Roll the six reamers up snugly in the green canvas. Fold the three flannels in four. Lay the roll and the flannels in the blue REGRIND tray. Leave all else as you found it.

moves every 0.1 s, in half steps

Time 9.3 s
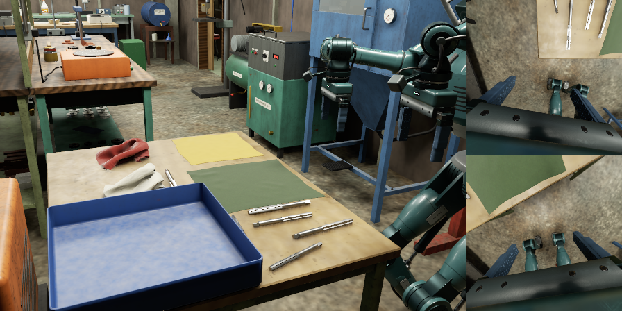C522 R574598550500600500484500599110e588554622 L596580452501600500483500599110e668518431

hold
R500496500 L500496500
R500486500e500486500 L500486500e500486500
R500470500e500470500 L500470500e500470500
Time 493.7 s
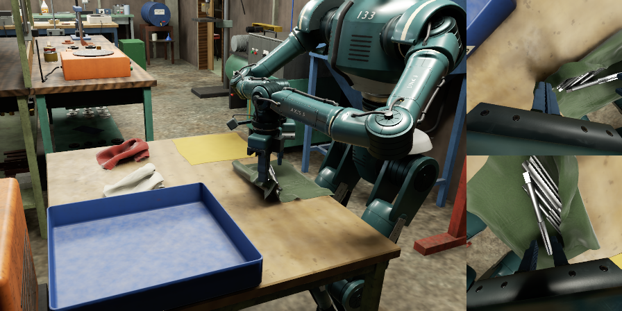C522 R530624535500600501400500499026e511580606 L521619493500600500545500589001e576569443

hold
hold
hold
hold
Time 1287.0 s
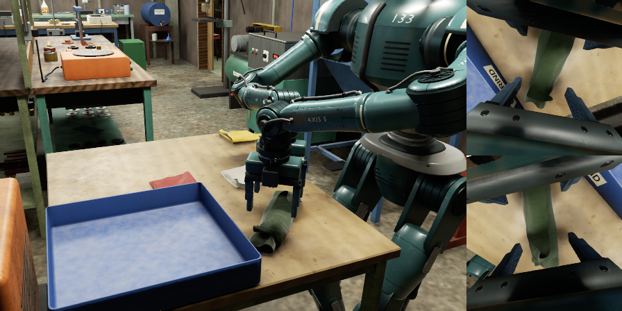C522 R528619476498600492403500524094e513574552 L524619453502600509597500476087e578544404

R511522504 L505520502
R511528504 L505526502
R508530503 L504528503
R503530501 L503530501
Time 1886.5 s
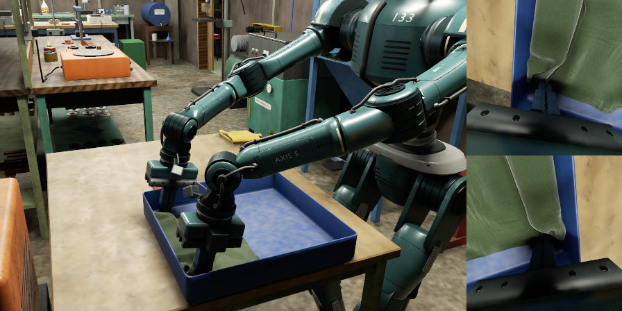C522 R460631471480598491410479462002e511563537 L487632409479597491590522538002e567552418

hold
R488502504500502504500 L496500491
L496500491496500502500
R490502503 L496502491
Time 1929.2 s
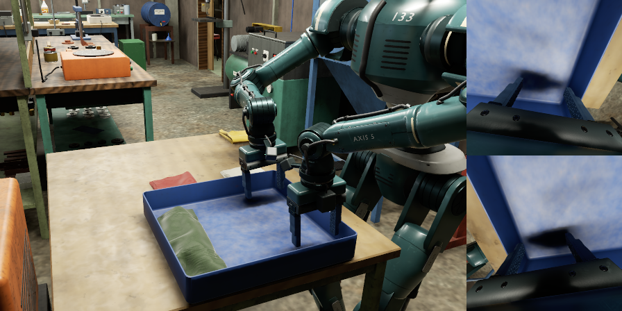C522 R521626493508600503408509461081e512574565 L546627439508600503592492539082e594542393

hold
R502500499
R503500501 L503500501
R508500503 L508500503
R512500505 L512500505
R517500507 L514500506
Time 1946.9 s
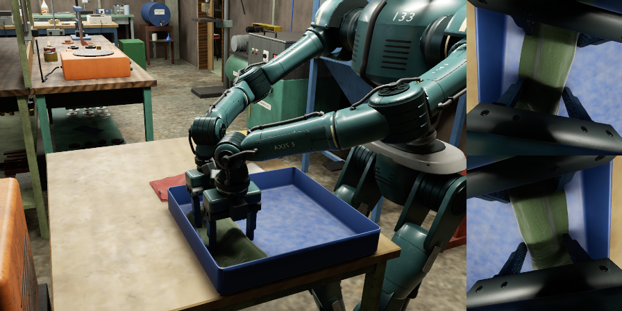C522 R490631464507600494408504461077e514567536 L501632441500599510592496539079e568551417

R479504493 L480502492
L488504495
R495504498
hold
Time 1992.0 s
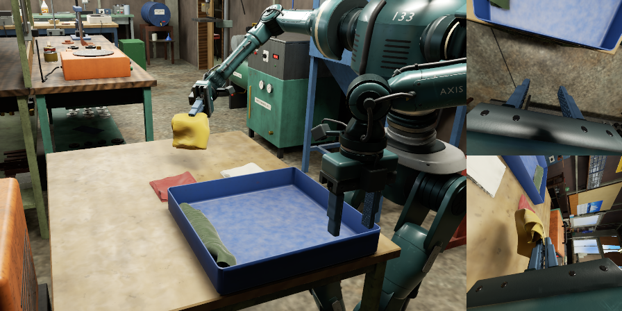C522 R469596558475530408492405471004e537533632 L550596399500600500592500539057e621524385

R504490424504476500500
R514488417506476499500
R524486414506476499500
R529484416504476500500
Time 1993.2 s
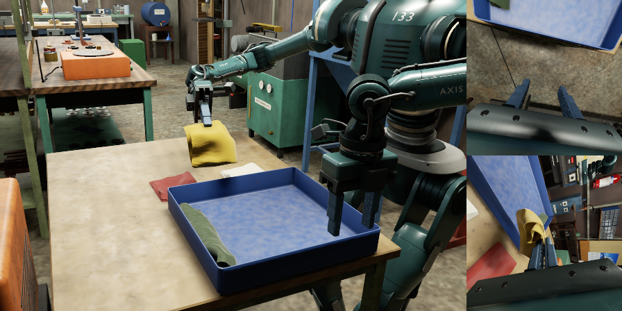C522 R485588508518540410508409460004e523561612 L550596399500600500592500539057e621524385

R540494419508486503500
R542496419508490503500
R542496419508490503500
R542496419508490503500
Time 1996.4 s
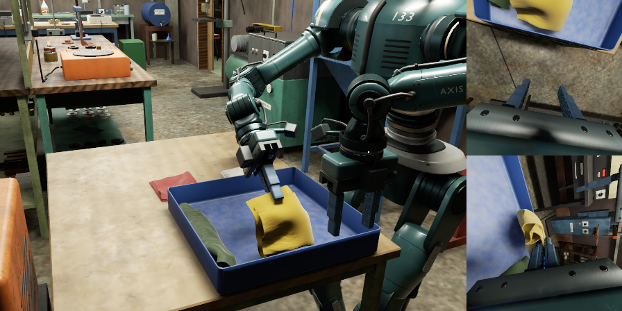C522 R522600432530561427524421443004e511569547 L550596399500600500592500539057e621524385

R500530509502498499500
R498532510
R496530511
R495528516
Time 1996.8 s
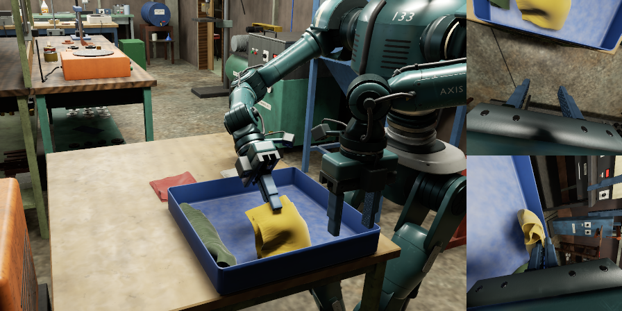C522 R522607434531562428524421443004e512571548 L550596399500600500592500539057e621524385

R494526519
R494524519
R492526520501500502500
R491526522
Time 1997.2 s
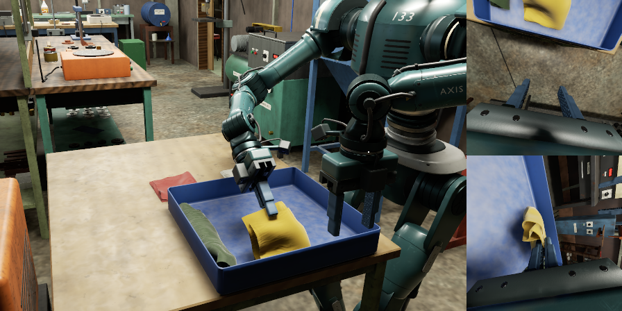C522 R520612438531562428524421443004e513574552 L550596399500600500592500539057e621524385

R491524522503500501500
R490522521
R490524521503500501500
R490524521
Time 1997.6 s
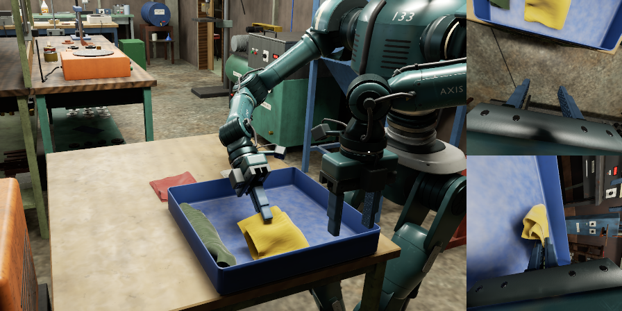C522 R518618443531563429524422442004e514575555 L550596399500600500592500539057e621524385

R492524520503500501500
R493520517503500501500
R496516513
R497510508
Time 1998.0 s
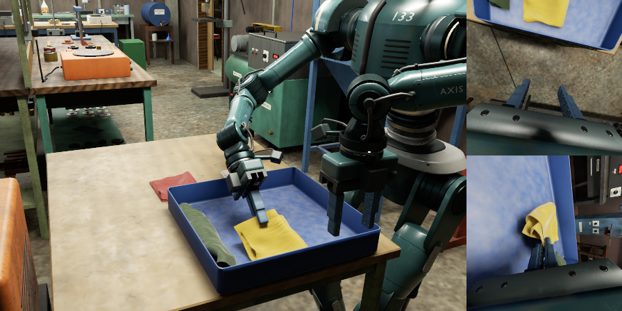C522 R517622447530564430525423441004e514576558 L550596399500600500592500539057e621524385

R498506505
hold
hold
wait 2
R500500500501500502500
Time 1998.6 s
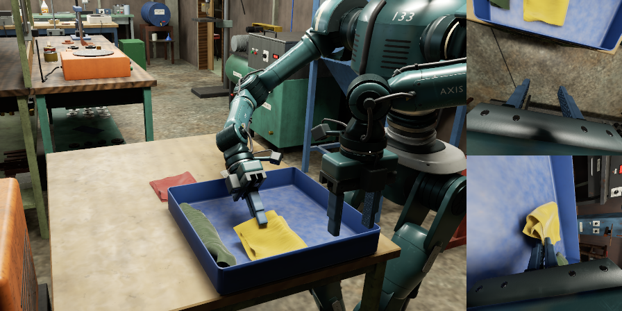C522 R516623447530564430525423441004e514577558 L550596399500600500592500539057e621524385

R500502500
R498508501503500501500
R497512504505500502500
R498516505506500504500
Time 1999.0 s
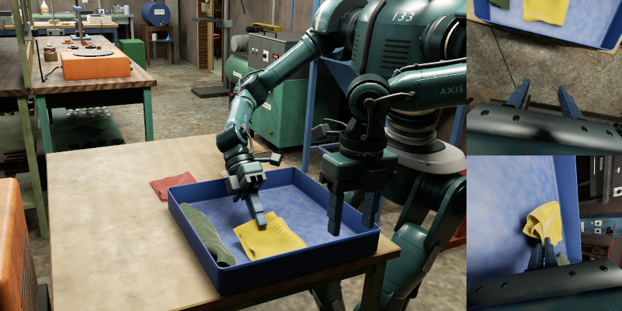C522 R516624448530566431526425439004e514576558 L550596399500600500592500539057e621524385

R498520505506500504500
R498520505505500502500
R499516503505500502500
R499510503
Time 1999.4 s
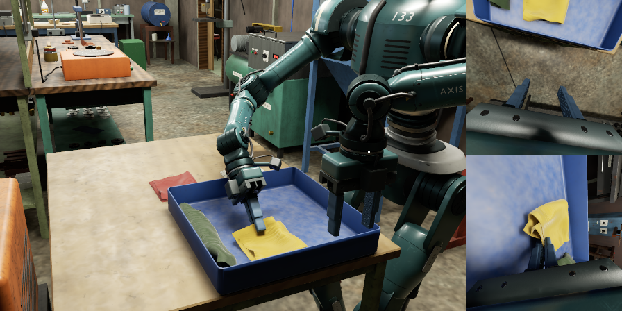C522 R516628449528569433527427437004e514577557 L550596399500600500592500539057e621524385

hold
hold
hold
R500500500500500500518
hold
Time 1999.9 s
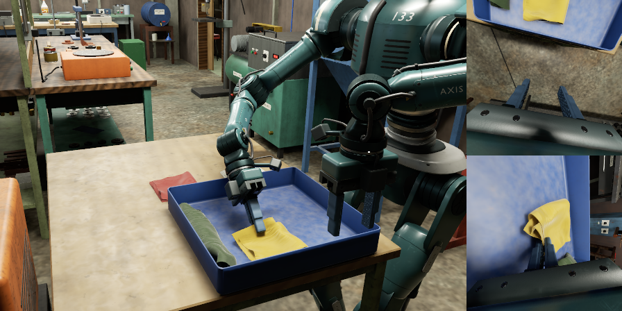C522 R516628449528569434527428436007e514577557 L550596399500600500592500539057e621524385

R500500500501500502500
R501498502
R501498502503500501500
R499498503
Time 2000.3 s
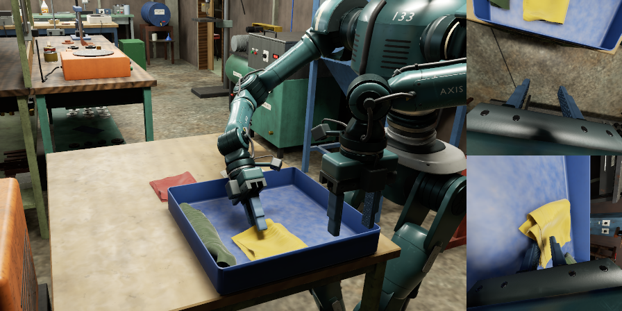C522 R516628449528570434528429436022e514576557 L550596399500600500592500539057e621524385

R496498509505500502500
R493498517509500504500
R488496529509500504500
R485496537508500503500
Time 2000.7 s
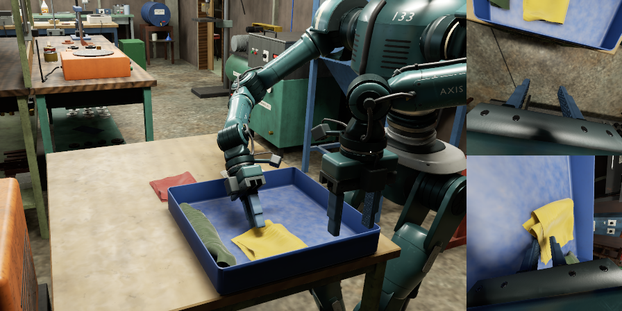C522 R515628452526574438529432432022e512574559 L550596399500600500592500539057e621524385

R485496541507500501500
R486492538505500502500
R488482535506500504500
R491472531506500504500
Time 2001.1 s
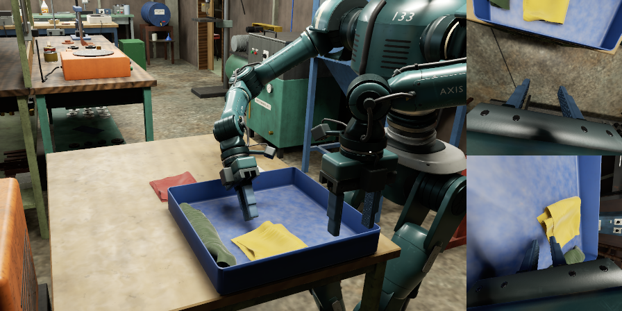C522 R511626460525577441530436429022e510571566 L550596399500600500592500539057e621524385

R494468528505500502500
R494468528507500501500
R496466527508500503500
R496468527506500504500
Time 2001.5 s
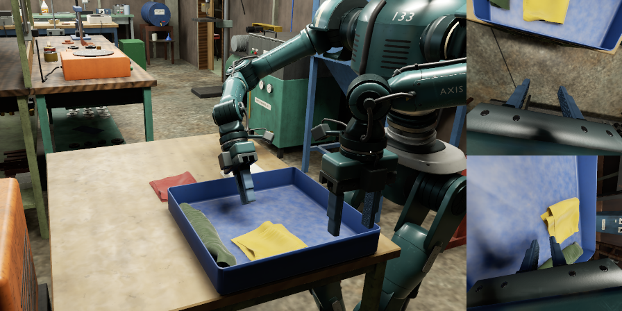C522 R510618467522581445532441426022e508567570 L550596399500600500592500539057e621524385

R498478519
R498486510503500501500
R498494505502500499500
hold
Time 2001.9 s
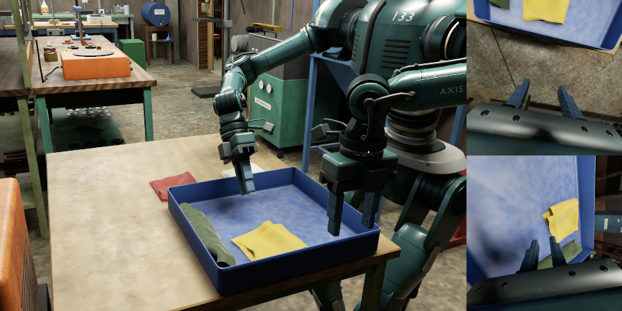C522 R509615470522582447532443424022e507564573 L550596399500600500592500539057e621524385

hold
hold
R502498504503500501534
R501496511
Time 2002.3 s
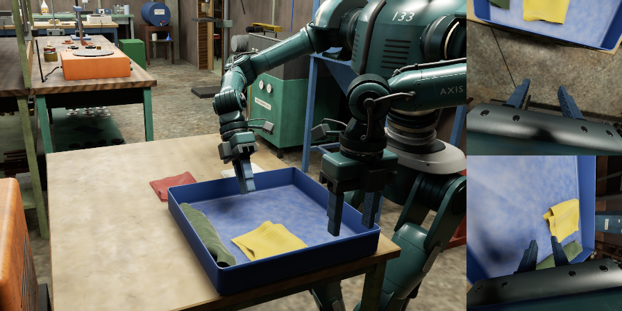C522 R509614470522583448532444424032e507564573 L550596399500600500592500539057e621524385

R502490526508500503500
R502486544514500506500
R504480561520498508500
R504478574522498509500
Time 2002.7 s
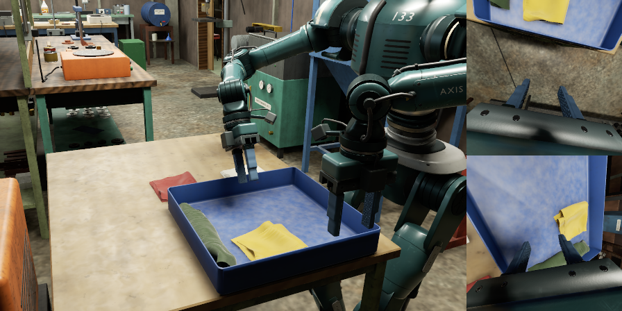C522 R510611481518589457535454418056e506560578 L550596399500600500592500539057e621524385

R505482580522500509500
R506488582524500508500
R504496583524500508500
R504504583522498509500
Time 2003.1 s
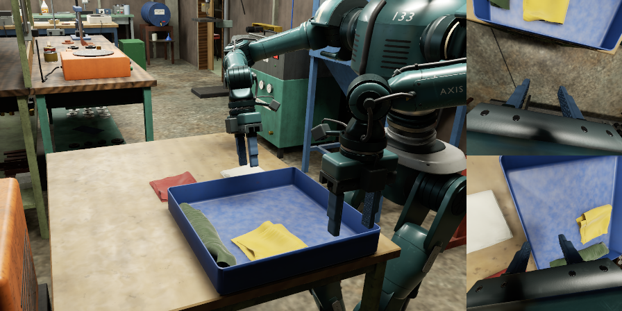C522 R511609499511596473537471412056e506554587 L550596399500600500592500539057e621524385

R504508583522498509500
R504508583521500507500
R505514580520500508500
R506522578520500508500
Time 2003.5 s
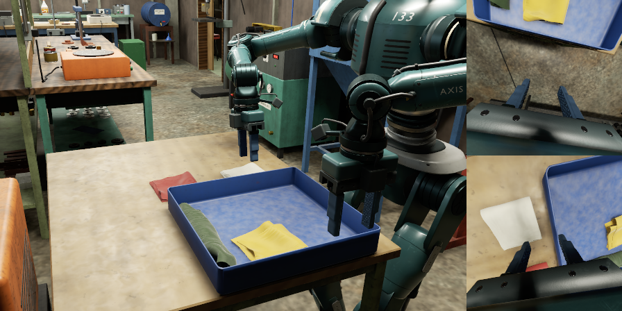C522 R512612516505599487539486409056e508551596 L550596399500600500592500539057e621524385

R506536566519500506500
R506550553516500505500
R506556539512500505500
R505550529509500504500e504506504
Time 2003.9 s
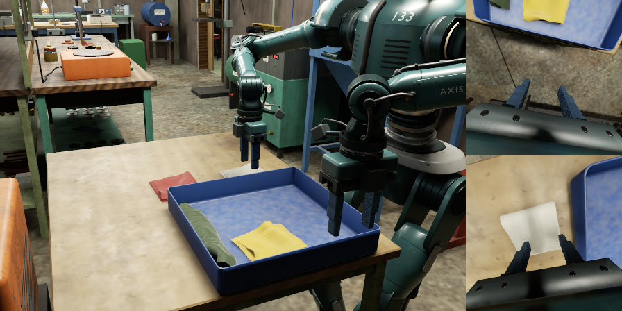C522 R513620526501600497539497408056e511552601 L550596399500600500592500539057e621524385

R505532518e502502499
R502516508503500501500
hold
hold
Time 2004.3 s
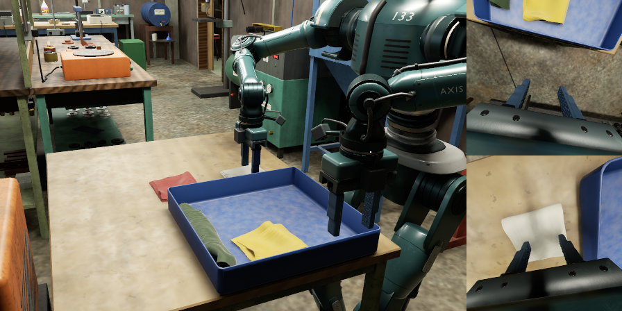C522 R513625528500600500539500408056e512553601 L550596399500600500592500539057e621523385

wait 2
R500504500
R500510500
R500514500
R500516500503500501500
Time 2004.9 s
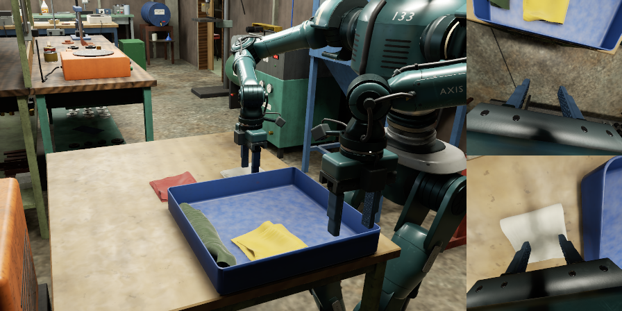C522 R513627528500600500539500408056e512554601 L550596399500600500592500539057e621523385

R500514500
R500510500
R500506500
hold
